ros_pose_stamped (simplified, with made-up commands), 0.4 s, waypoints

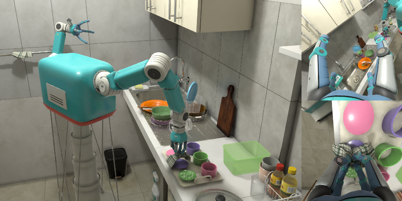R 183 -580 88, 1 0 -100, 31 -95 0, 2, tips 0 -7 124, 12 0 124, 0 9 124, -11 0 123. L 363 383 549, 34 -94 -7, -92 -35 20, 126, tips 0 73 123, 73 0 123, 0 -73 123, -73 0 123. Base. Camera -841 -1371 921, 66 64 -39, 69 -72 0
right_pose: {position: {x: 0.1832, y: -0.5800, z: 0.0878}, orientation: {x: -0.987, y: -0.158, z: -0.004, w: 0.002}}
right_gripper: {position: 0.0023}
right_thumb: {thumb_x: 0.0000, thumb_y: -0.0068, thumb_z: 0.1243}
right_index: {index_x: 0.0117, index_y: 0.0000, index_z: 0.1241}
right_middle: {middle_x: 0.0000, middle_y: 0.0089, middle_z: 0.1237}
right_ring: {ring_x: -0.0107, ring_y: 0.0000, ring_z: 0.1232}
left_pose: {position: {x: 0.3626, y: 0.3826, z: 0.5490}, orientation: {x: 0.639, y: -0.357, z: 0.516, w: 0.444}}
left_gripper: {position: 0.1261}
left_thumb: {thumb_x: 0.0000, thumb_y: 0.0727, thumb_z: 0.1231}
left_index: {index_x: 0.0728, index_y: 0.0000, index_z: 0.1231}
left_middle: {middle_x: 0.0000, middle_y: -0.0728, middle_z: 0.1231}
left_ring: {ring_x: -0.0728, ring_y: 0.0000, ring_z: 0.1231}
base: {forward: 0.0000, left: 0.0000, turn_left: 0.000}

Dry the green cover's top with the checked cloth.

right_pose: {position: {x: 0.1624, y: -0.6239, z: 0.1416}, orientation: {x: -0.987, y: -0.159, z: -0.003, w: 0.002}}
right_gripper: {position: 0.0000}
right_thumb: {thumb_x: 0.0000, thumb_y: 0.0244, thumb_z: 0.0978}
right_index: {index_x: -0.0288, index_y: 0.0000, index_z: 0.0859}
right_middle: {middle_x: 0.0000, middle_y: -0.0303, middle_z: 0.0853}
right_ring: {ring_x: 0.0276, ring_y: 0.0000, ring_z: 0.0868}
left_pose: {position: {x: 0.3624, y: 0.3825, z: 0.5489}, orientation: {x: 0.639, y: -0.357, z: 0.517, w: 0.443}}
